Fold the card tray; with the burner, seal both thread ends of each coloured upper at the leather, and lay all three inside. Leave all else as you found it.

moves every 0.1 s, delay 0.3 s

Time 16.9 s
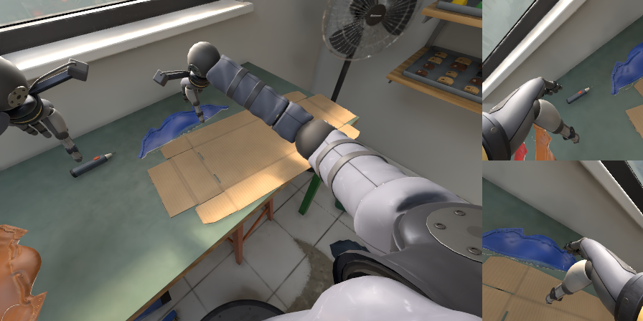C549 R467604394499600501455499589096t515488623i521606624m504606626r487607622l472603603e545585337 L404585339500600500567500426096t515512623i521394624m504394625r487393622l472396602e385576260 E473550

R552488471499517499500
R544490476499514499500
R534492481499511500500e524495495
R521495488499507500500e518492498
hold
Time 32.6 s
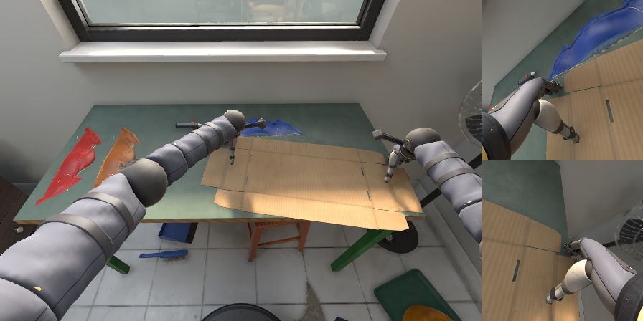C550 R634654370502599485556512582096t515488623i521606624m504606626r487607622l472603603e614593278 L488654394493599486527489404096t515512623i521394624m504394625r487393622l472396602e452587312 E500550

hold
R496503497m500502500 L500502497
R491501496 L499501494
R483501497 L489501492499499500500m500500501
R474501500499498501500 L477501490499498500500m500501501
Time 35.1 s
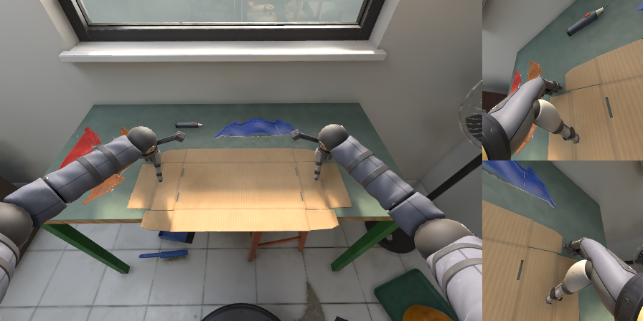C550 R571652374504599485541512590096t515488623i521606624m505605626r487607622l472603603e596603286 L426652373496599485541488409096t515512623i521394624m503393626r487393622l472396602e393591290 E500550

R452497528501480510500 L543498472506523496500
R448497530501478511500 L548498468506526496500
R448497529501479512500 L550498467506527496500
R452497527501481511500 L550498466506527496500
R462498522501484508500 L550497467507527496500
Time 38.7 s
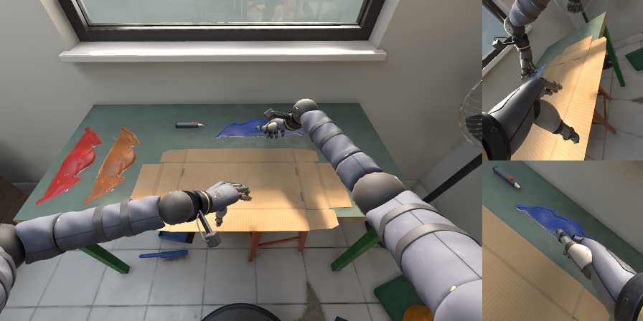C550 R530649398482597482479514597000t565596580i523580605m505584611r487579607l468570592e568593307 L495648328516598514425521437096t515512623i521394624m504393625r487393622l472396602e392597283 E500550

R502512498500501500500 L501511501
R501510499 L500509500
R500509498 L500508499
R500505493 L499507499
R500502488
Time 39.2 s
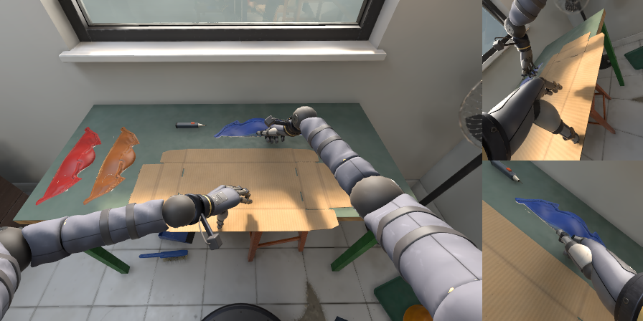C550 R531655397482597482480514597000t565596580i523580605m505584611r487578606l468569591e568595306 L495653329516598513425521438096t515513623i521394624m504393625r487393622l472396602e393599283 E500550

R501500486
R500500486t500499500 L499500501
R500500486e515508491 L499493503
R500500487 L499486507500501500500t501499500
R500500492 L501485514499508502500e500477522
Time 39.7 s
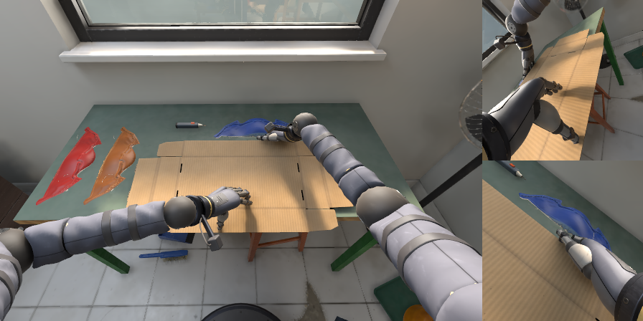C550 R531657392482597483480514597000t565596580i523580605m505584611r487578606l468569591e571599303 L495655329516598513424520438096t514512623i521394624m504393625r487393622l472396602e393600282 E500550

L502489521498515504500e504464534
L502494526498519505500t500501500e510458540
Rl501500499 L502498528498520506500e516459539
L502498530497521507500e521470532
L503497530497522507500e526483525
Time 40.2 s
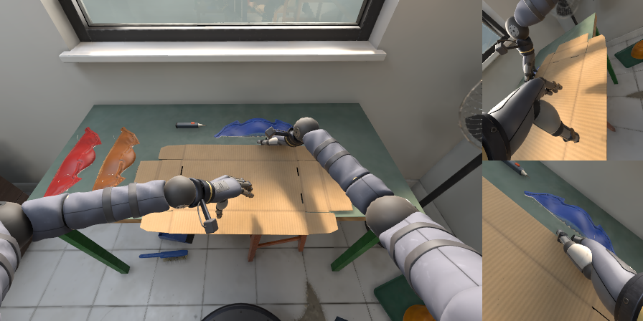C550 R531657387482597482480514597000t565595580i523580605m505584611r487578606l468569591e576602299 L496649335513599509415516449096t516512623i521394624m504393625r487393622l472396602e394591291 E500550

L504498528497523506500
L504501524498520505500
L503505518498516504500
Rl500500501 L501512510499510503500
L500517504
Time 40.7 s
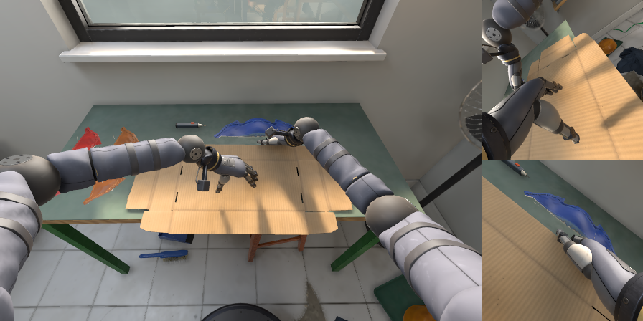C550 R531657387482597482480514597000t565595580i523580605m505584611r487578606l469569591e576602299 L497649351503600502401503486096t515512623i521394624m504393625r487393622l472396602e406578307 E500550

Rl499500501 L500519500
L499518499
R497497503l500499499 L499520498m499500501
R495496505 L499522498m499500502
R495488500l501498498 L498522498
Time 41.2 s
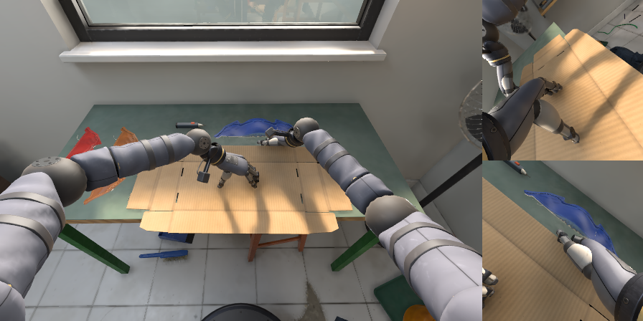C550 R531658387482597482480515597000t565595580i523581605m505584611r487578606l468570592e576602299 L498654355501600501400501497096t515512623i521394624m505394624r487393622l472396602e415582309 E500550

R497479493
R497476485 L497519497498500504500t499496501m498497503
R497478479i500499499l501497497 Lt499495502
R498483475l501496497 Lm498496503
R498488472i500497498 Lt499494502
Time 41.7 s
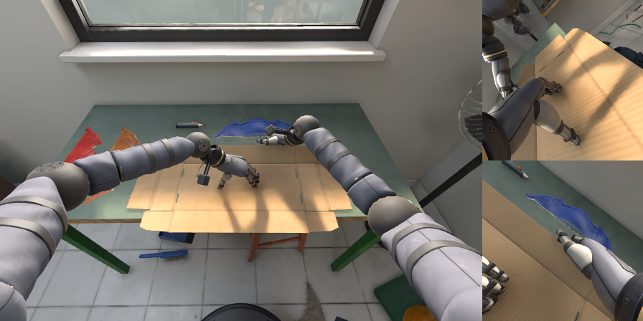C550 R530653385482597481481515597000t565595580i523582606m505584611r487578606l468570592e577602299 L498656356503600502400504497096t516515622i521394624m505396624r487393622l472396602e415585309 E500550

R498494470l501496498 Lt499494502m497495502
R499500470i500496498 Lt499494502m497495502
R500507471i500495499l501496499 Lt499494502m497495502
R500513474i500494499 Lt499494502m497495502
R501513482l500501501 Lt499494502m497495501
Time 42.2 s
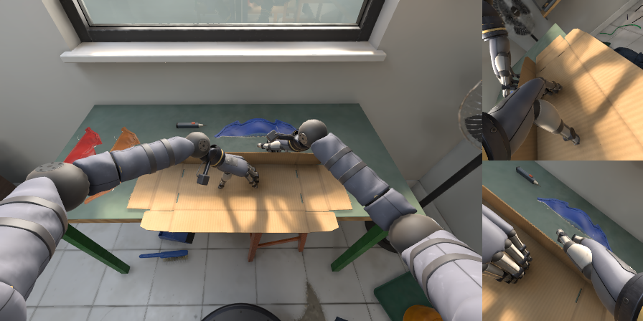C550 R530647372482597483480514597000t565595580i523584605m505584611r487578606l468569590e587606291 L498656356504600502400504497096t515514622i521394624m505395625r487393622l472396602e416585309 E500550

Rm500496499r500497499l499503502 Lm497494501
Ri500501501m500494499r500495499
Rm500493499 Lt500494502m497494500
Ri501502501m501493500r500495500
Ri501502501m501492500r500494500 L499520498
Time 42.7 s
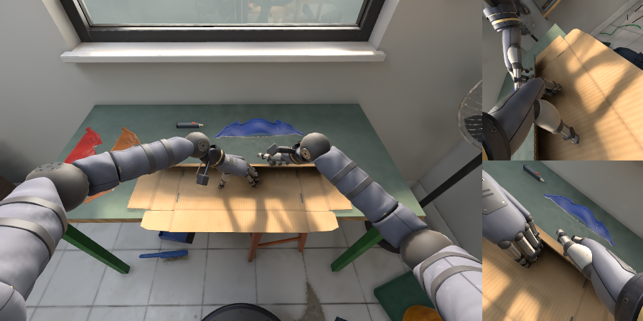C550 R530649364482597484480512597000t565595580i523578604m505588611r487581606l468568591e592609285 L498656356504600502400504497096t515513623i521394624m504394626r487393622l472396602e416585309 E500550

hold
Ri500501500m500492499 Ll499500500
R501507497m500492499r500495499
Rm500492499 Lt501494502
Rm500492499r501495499
Rm500492499r501495500 Lm498494500
R501507498m500491499
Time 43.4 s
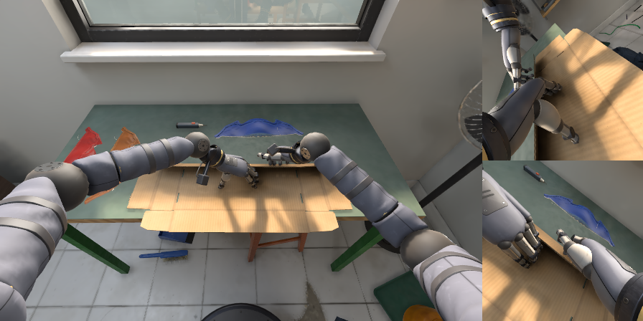C550 R530648364482597484480512597000t565595580i523581605m505586611r486579606l468568591e592609285 L498656356504600502400504497096t515512623i521394624m504394625r487393622l472396602e416585309 E500550

R501501505
R501493515m499492500
R501486524m499495500r500498500
R501483530r500502500
R502480527m500499500r500504500
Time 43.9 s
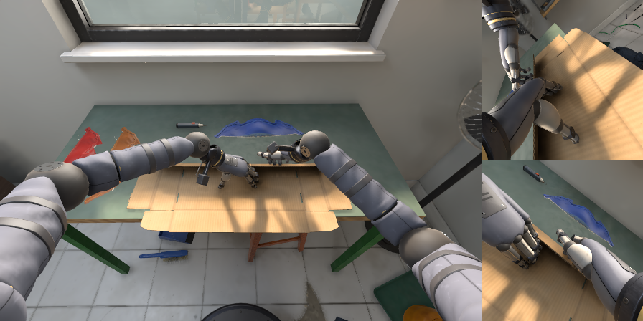C550 R529647366482597484480513597000t565595580i523581605m505581610r487575606l468568591e591609286 L498656356503600502400503497096t515512623i521394624m504394625r487393622l472396602e415585309 E500550

R502477520 Lm498494501
R502481508501500499500m500501500 Lt501494502
R502488496503501499500m500504500
R503495480505502498500m500505500e518505485
R504499466507503497500
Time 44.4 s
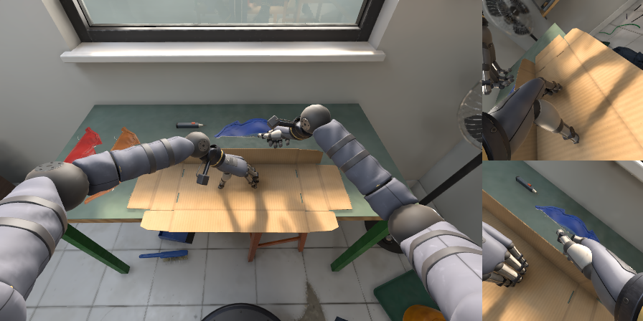C550 R530636377482597483480514597000t565595580i523581605m504579611r487577605l468568591e586603295 L498656356503600502400503497096t515512623i521394624m504394625r487393622l472396602e416585309 E500550

R504500452509504495500 Lt502494501
R505499443510505494500
R505499438511505494500 Lt502494501
R505500438511505494500
R504501444510504495500 Lt502494502
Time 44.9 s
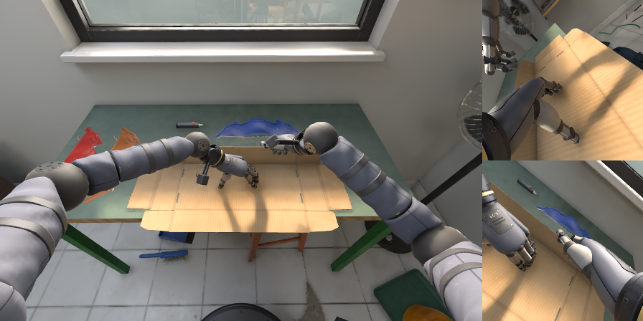C550 R531632359488599497486501599000t565595580i523581605m504584611r487578605l468568591e596606286 L498656356503600502400504497096t515512623i521394624m504394625r487393622l472396602e415585309 E500550

R503502453508504496500
R502510461506503497500e508506472
R501519466505503498500e508506470
R499529463506503500500e506507462
R497536458507503500500
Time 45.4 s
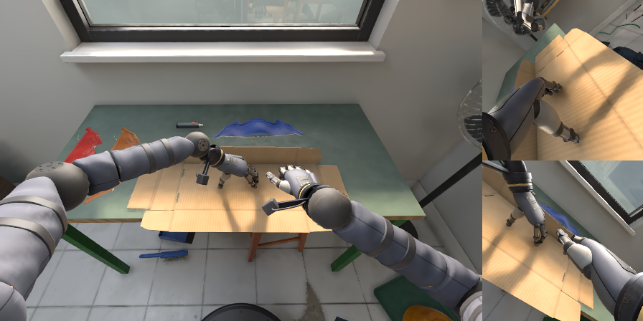C549 R533631329498598517494483598000t565595580i523581605m504584611r487578605l468568591e605612265 L498656356503600502400503498096t515512623i521394624m504394625r487393622l472396602e416585310 E500550

R497539456507503500500 Lm497494500
R498538458506503500500
R498534466505502500500
R499530477504501500500e500499479
R500534490
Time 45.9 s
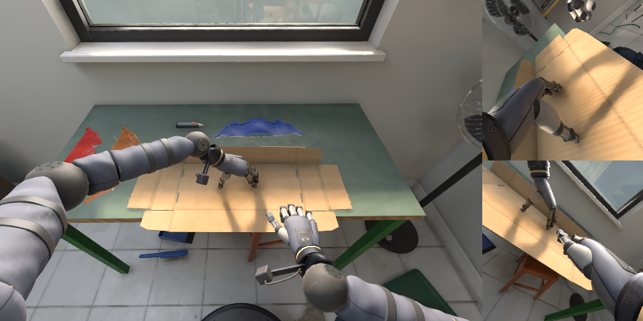C549 R531647307500596530499470596000t565595580i523581605m504584611r487578605l468569591e608615243 L498656356503600502400503498096t515512623i521394624m504394625r487393622l472396602e415585310 E500550

R501541499
R501544503
R500543504
R501533509e493506505 Lt502493501
R501521514
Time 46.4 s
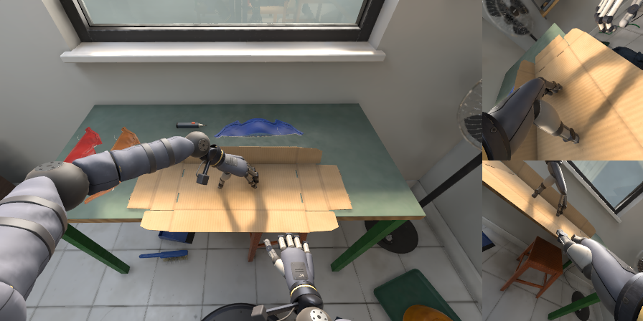C550 R530666298500594535500465594000t565595580i523581605m504584611r487578605l468569591e607616232 L498656356503600502400503498096t515512623i521394624m504394625r487393622l472396602e416585310 E500550

R501510520 Lt502494501
R501503524 Lt502496501
R501496521
R501489515 Lm498496501
R501480510
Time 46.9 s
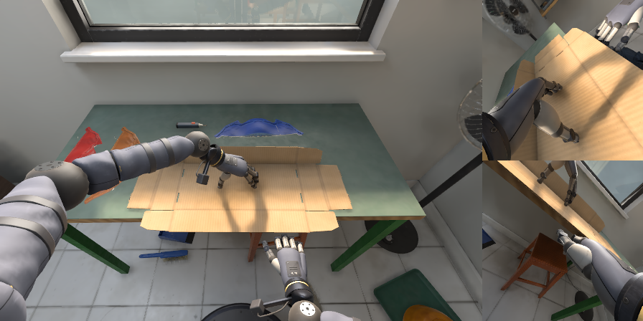C550 R530678304500594534500466594000t565595580i523581605m504584611r487578605l468568591e603619234 L498656356503600502400503498096t515512623i521394624m504392625r487393622l472396602e416584310 E500550

R500472510m501502500e506496507
R500469514e505496511 L499520496498500503500
R500469519m501504500e503497513 L499520495498501503500m499497501
R500473524e500499515 L499520494498502503500
R499476530m500508500e498500519 L499521493498502503500m500498501
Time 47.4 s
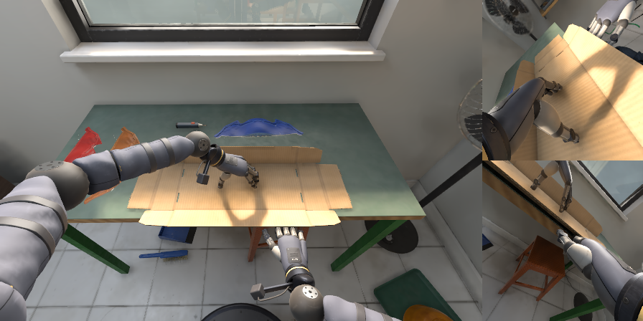C550 R530669309500594534501466594000t565595580i523581605m505581611r487578605l468568591e604618238 L498656356503600502400503497096t515512623i521394624m503392625r487393622l472396602e415584310 E500550

R499477532m500509499e497500520 L499521492497502503500
R499477533m500510499e497499521 L499521492497503503500t503497501
R500482531m500509499e497499520 Lm503499502
R501489528m500507499e497499518 L499521493t504497501m505500502
R502499529e496500516 Lt505496501m504501502
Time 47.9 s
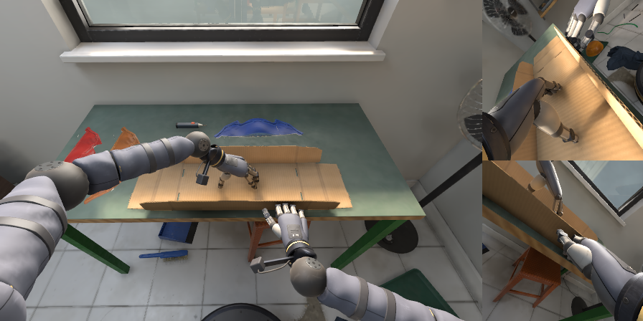C550 R530658320500594534501466594000t565595580i523581605m505582611r487578605l468569591e604618246 L498656356503600502400503499096t514511623i521394624m500392625r487393622l472396602e415585310 E500550

R501507529m501510502e495501514 Lm505501502
R501509521m500510502 Lt506496501m505502502
R501506511 Lm506503502
R502504506m500507502 Lt506497501
Lt507497501m507504502
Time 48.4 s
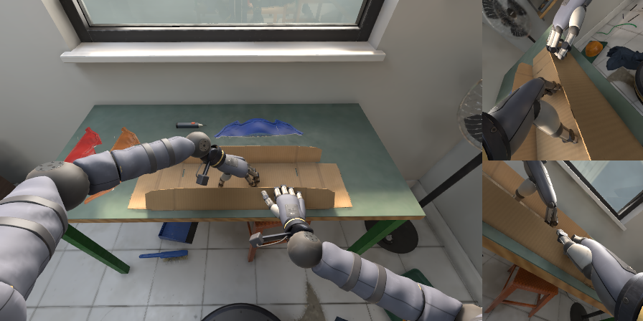C550 R530655333500594535501465594000t565595580i523581605m505584610r487578605l468569591e602618254 L498656356503600503400503500096t513512622i521394624m500391625r487393622l472396602e416585310 E500550

Rm500507503 Lm507505502
Lm508505502
Rm500506503 Lt507497501m508506502
Lm508506502
Lt508496501m508507503
Lm507508503
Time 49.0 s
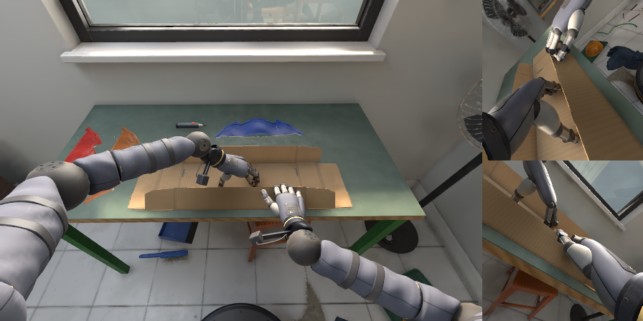C550 R530655333500593536500464593000t565595580i523581605m505585611r487578605l468569591e601618254 L498656356503600503400503500096t514512622i521394624m501391625r487393622l472396602e416585310 E500550

hold
Rm500506501 Lt509496501m504509503
Lm503510503
R501503503m499505501
R501497495 Lm502511502
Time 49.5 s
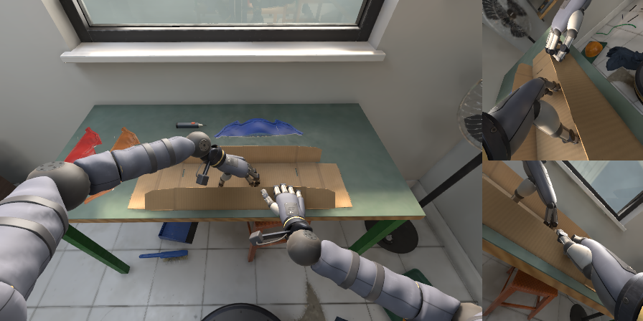C550 R530655334500593536500464593000t565595580i523581605m505584612r487578605l468569591e602618254 L498656356503600503400503501096t514513622i521394624m507390625r487393622l472396602e416585310 E500550

R502493486 Lm501512502
R502495478m500503501 Lt508496501
R503498475 Lm500513503
R504493476m500499500e509495488 Lt507495501
R506484481m500498499e512492493 Lm500514503
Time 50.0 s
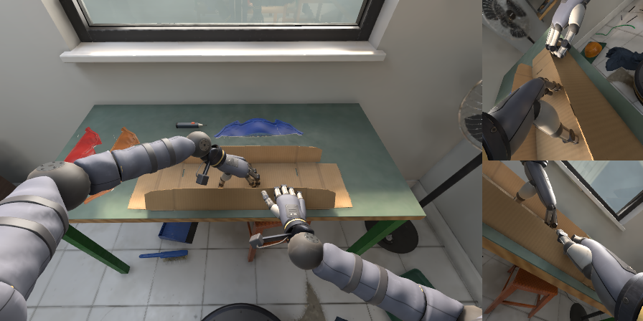C550 R530653330500594535500465594000t565595580i523581605m505587612r487578605l468569591e602617252 L498656355503600502400503502096t514513622i521394624m508391624r487393622l472396602e416585309 E500550

R508477487500499500500m500498499e514490496 Lt506495500m499514503
R510475494501497500500m500498499 L496519494t506495501
R514473507502492501500m500498499 L496513494m499515504
R518471519504488501500 L496507495t506494502m498515504e499496502
R523465529506484501500m500499500 L496501496
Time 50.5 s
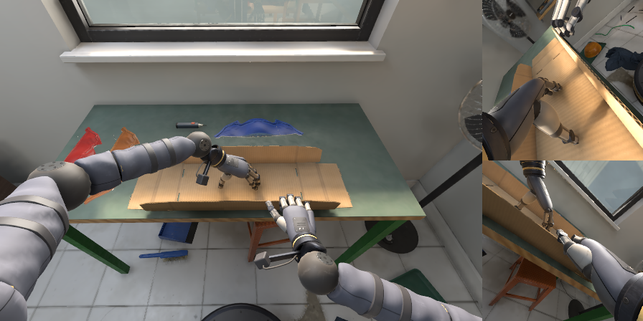C550 R532646318500594535500465594000t565595580i523581605m505587612r487578605l468569591e608615247 L498656355503600502400503502096t514514622i521394624m507391624r487393622l472396602e416585309 E500550

R525462533506482501500 L496496495t501496501m500515503
R522466531506484501500 L497496490499499503500t498500501
R518475529505488501500 L499497484500497502500t497503500m500505500
R515486533503493501500 L499498475500497501500t497504500m499491498
R513496540 L500499468500497500500m499488497
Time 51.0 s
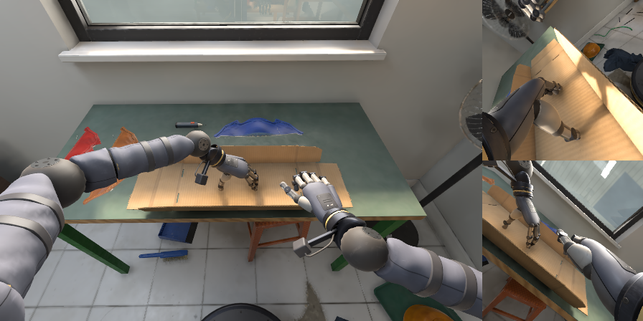C550 R542628327490591541479458588000t565595580i523581605m505584611r487578605l468569591e625593250 L497654353502600500400502502095t519508623i521394624m504402628r487393622l472396602e414582309 E500550

R513503551e493502523 L500501464m500489498e483494493
R514505559e490504529 L499501464e485494494
R516505563e487505532 L499501465
R516506562e485503534 L500501465
R515506560e484499536 L500500468
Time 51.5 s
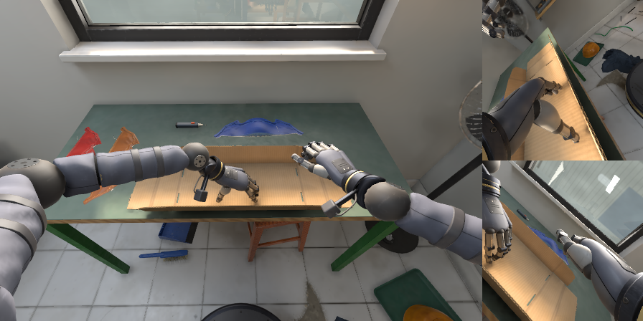C550 R550622348484588544469453583000t565595580i523581605m505584611r487578605l468569591e629584256 L497653339500600500400500497096t516512623i521394624m504396626r487393622l472396602e406580306 E500550

R513505555 L499501473
R511504544 L499501485
R508503531 L500500498
R504503516 L500499512
L500499523500499500500
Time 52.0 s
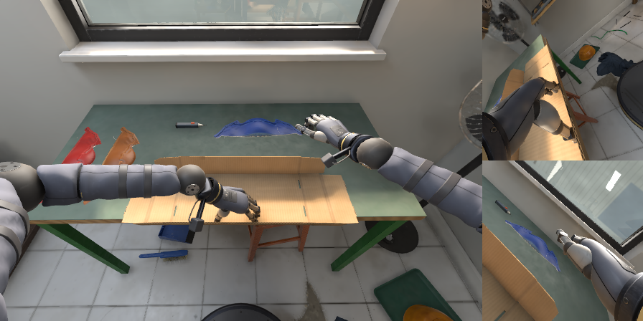C550 R559624380484588544469453583000t565595580i523581605m505584611r487578605l468569591e622583274 L496654322500600500400500497096t515512623i521394624m504394626r487393622l472396602e400579303 E500550

L500498532
L500498535
L500499532
L500501524
R500500500 L499505514
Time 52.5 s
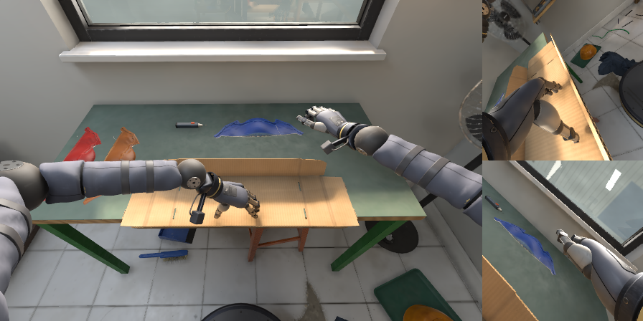C550 R561625388484588544470453583000t565595580i523581605m505584611r487578605l468569591e619582280 L496653329500600500400500496096t515512623i521394624m504394626r487393622l472396602e402579304 E500550

L500510506
L500513502
L500513501e505504501
Lm499498500
L498512500m498498501
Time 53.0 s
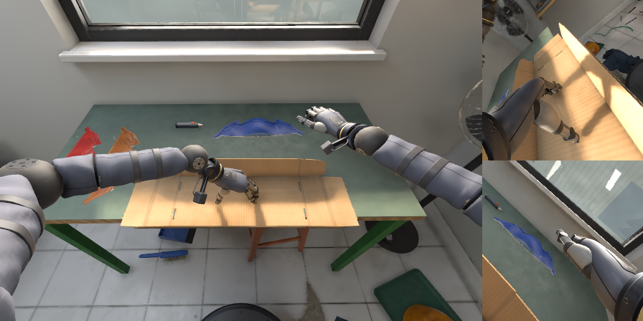C550 R561625388484588544470453583000t565595580i523581605m505584611r487578605l468569591e619582280 L497655340500600500400500496096t515512623i521394624m504394626r487393622l472396602e407581306 E500550

hold
Lt499500500
Lm497497501
hold
R500502503
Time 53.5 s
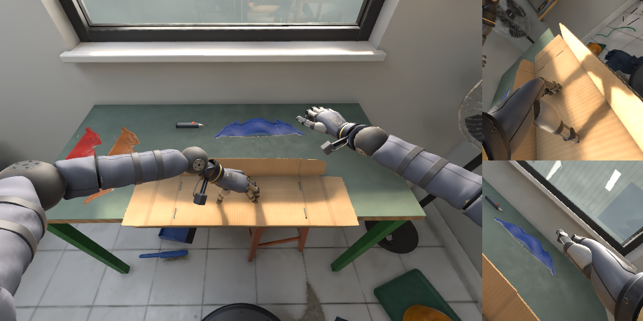C550 R561625389484588544470453583000t565595580i523581605m505584611r487578605l468569591e619582281 L497656341503600501400503497096t515512623i521394624m505395624r487393622l472396602e407581307 E500550

R501503503 Lm497497502
hold
Lm497496502
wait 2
Rt502498501i499500502
Rt511480513i499505511m500503503r500502502 Lt501501500m497496500
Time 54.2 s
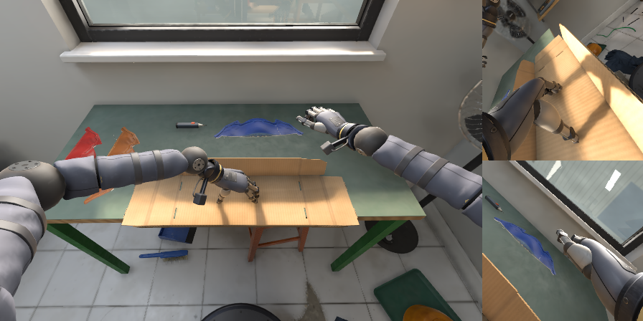C550 R561625389484588544469453583000t565595580i523581605m505584611r487578605l468569591e619583281 L497655341503600501400503497096t515512623i521394624m504395625r487393622l472396602e407581307 E500550

Rt507449532i498515518m500508507r500508509l501505507 Lm497495500
Rt480422542i499526514m500513511r500518514l503517514
Rt443415530i499517507m499518510r500521512l503533509
Rr500517506l502531501
Rt466468499l502516498
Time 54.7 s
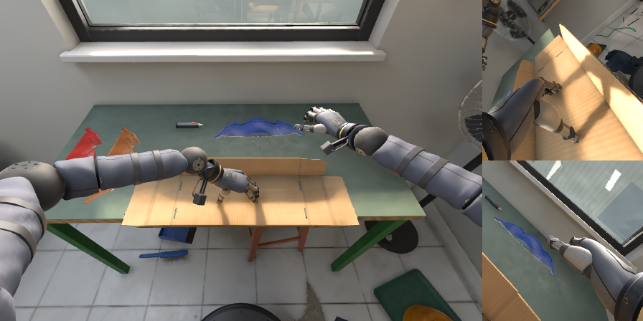C550 R561625389484588544470453583014t575563602i522593621m505590617r487584612l468572596e619583281 L497655341503600501400503497096t515512623i521394624m504394626r487393622l472396602e407581307 E500550

Rr500504501 Lm497495500
Rt495495498r500503500l501499501 Lt501502499
hold
hold
hold
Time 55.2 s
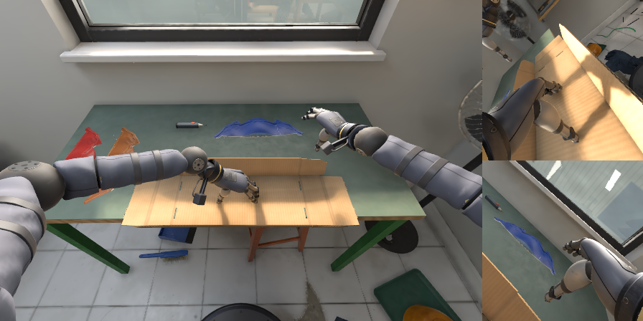C550 R561625389484588544469453583096t518489623i521605624m504606625r487605622l471604602e619583281 L497655341503600501400503497096t515512623i521394624m504394626r487393622l472396602e407581307 E500550

hold
Lm497495500
Lt501500500
L498511500
Lt502499500
hold
R500501502 Lt502499500m497497500
Lt502498500
Lt502497501m498499501
hold
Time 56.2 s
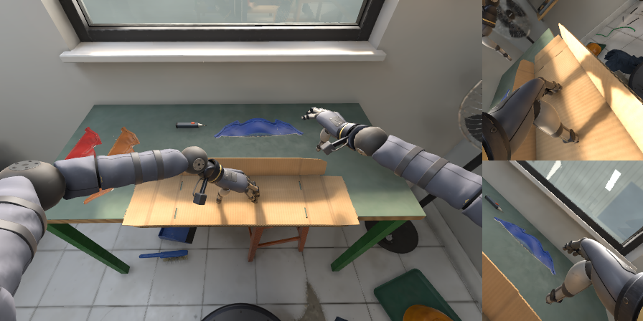C550 R561625389484588544470453583096t515488623i521605624m504606625r487607621l472604602e619583281 L497656341502600501400502497096t515511622i521394624m503391625r487393622l472396602e407581307 E500550

Lt502497501m499501501
hold
Lm499502501
hold
Lm499503502
Lm499504502
Lm499505502
hold
Lm500506502
Lm500507502
Rt500502501i500499501m500498501r500498500 Lt502494501i500504501m500511502r500503500l501502501
R502510502500501500500t500511501i500491501m500490500r500490500l500493504 Lm500513502r500504500
R504522502t500510501i500491501m500488500r500488500l501491505 Lt501493502m500514503
R504531501t500508501m500495500r500494500 Lm500515502
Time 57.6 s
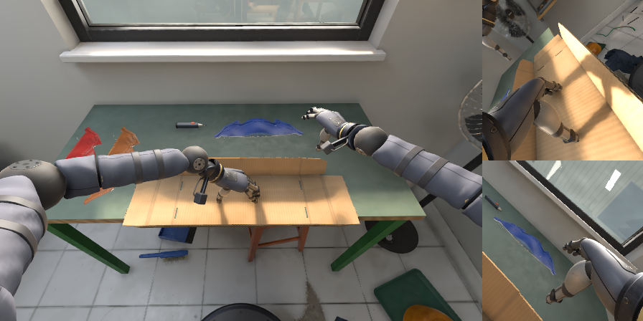C550 R561625389484588544470453583096t515488623i521605624m504606625r487607621l472604602e619582281 L497656342502600501400502497096t516511623i521394624m503390625r487393622l472396602e407581307 E500550

R502533501t500504500i500496500m500496500r500496500 Lm500516502
R501530500500501500500t500506501i500498500m500498500 Lt500494501m500516502
R501522498t500511501i500495501m500496500 Lm501517502
R503511491t500499500i500499500m500499500 Lm501517502
R505500483 Lm501518502
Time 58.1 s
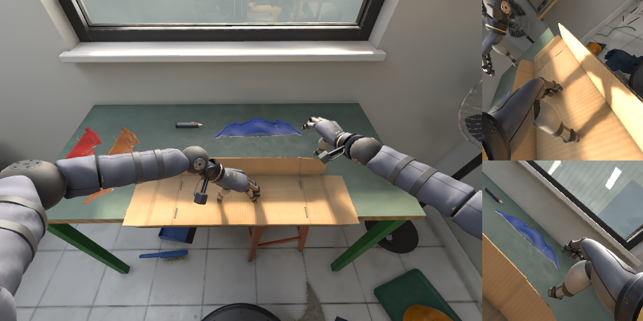C550 R562636389484588544470453583083t515499624i521596625m504596625r487596621l473595607e616588280 L497656342502600501400502497096t516511623i521398625m503392625r488397622l473399604e407581307 E500550

R502492473t500493499 Lm500518502
R495487466t500495499 Lt499494501m500518502
R483487466t500496499 Lm500518502
R473489472e503506487 Lt499495501
R465493482t501498500e494511497
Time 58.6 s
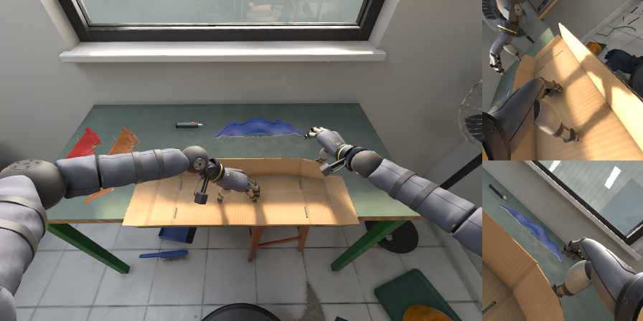C550 R564640381485588545471453583077t515502625i521593626m504593625r487594621l473595607e618592273 L498655342502600501400502497096t516510623i521398625m504395625r488397622l473399604e407581307 E500550

R461497492
R465499499
R475500503t502501500
R491497503
R507491500t503502500 Lm501514502
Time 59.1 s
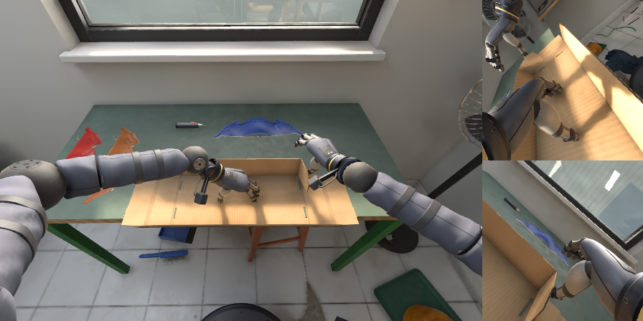C550 R550635369485588545471453583081t514498624i521593626m504593625r487594621l473595607e617597267 L498655342503600501400503497096t515509623i521398625m504399625r488397622l473399604e407581307 E500550

R514482498
R512475498t502502501
R508477496t501502501
R506484493t499501500 Lm501513501
R506493483
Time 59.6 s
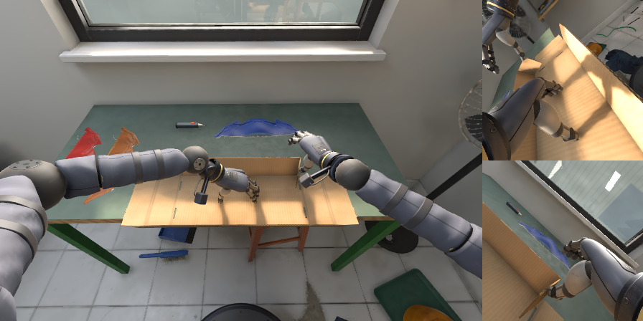C550 R547630368485588545471453583080t516499624i521593626m504593625r487594621l473595607e617597268 L498655342503600502400503496095t515509623i521398625m504399625r488397622l473399604e407581307 E500550

R509502471 Lm501512501
R512509458e520487466
R514512448 Lt499496500
R515513442
R515513440 Lm500511502
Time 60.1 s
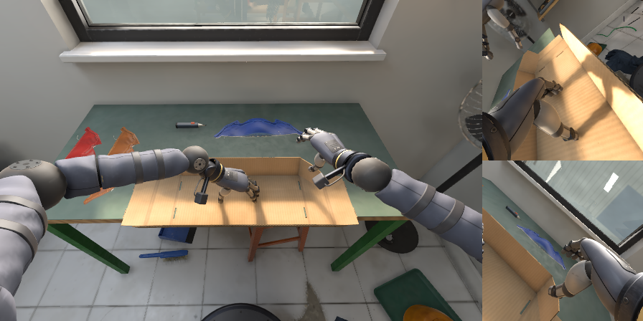C550 R551623360485588545471453583078t516500624i521593625m504593625r487594621l473595607e623591262 L498655342503600501400503496095t516508623i521398625m504399625r488397622l473399604e407581307 E500550

R515512444e518460464 Lt498496501
R513511450 Lt499496501
R510512462
R506514474 Lt499496501m500510502
R504519487499500500500
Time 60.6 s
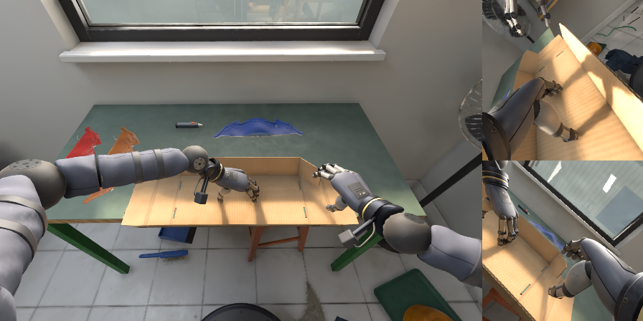C550 R558629330485588545471452583078t515500624i521593625m504593625r487594621l473595607e634577240 L497655342502600502400502496094t515508623i521398625m504399625r488397622l473399604e407581307 E500550

R502526496
R501526502 Lt499497500m501509501
R502517507
R504505516
R505495525 Lm500508501
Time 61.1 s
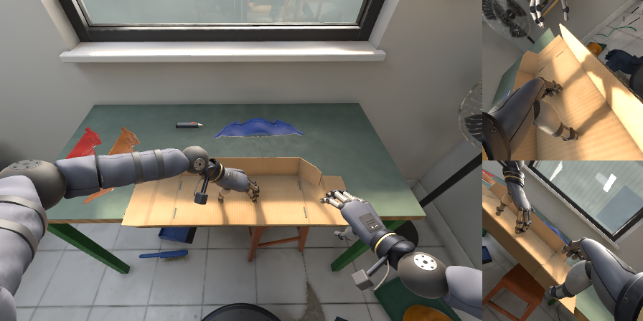C550 R561638317484588545471453583078t515500624i521593625m504593625r487594621l473595607e635572234 L498655342503600501400503496094t515507624i521398625m504399626r488397622l473399604e407581307 E500550

R499489533 Lt500497500
R490486537
R479487534 Lt500497501
R469489528 Lt500496501
R463493517t500503501 Lm500508502
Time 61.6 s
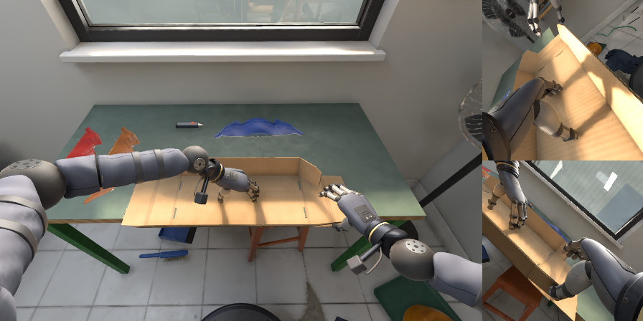C550 R563640326484588544471453583079t515500624i521593625m504593625r487594621l473595607e633578236 L497655342502600501400502496094t515507623i521398625m504398625r488397622l473399604e407581307 E500550

R462497507t500503501e482529519 Lt500496501
R470500501e486522513
R483499499 Lt500497500m500507502
R498494501t501502500 L497504499
R510487504 L498492500498501502500
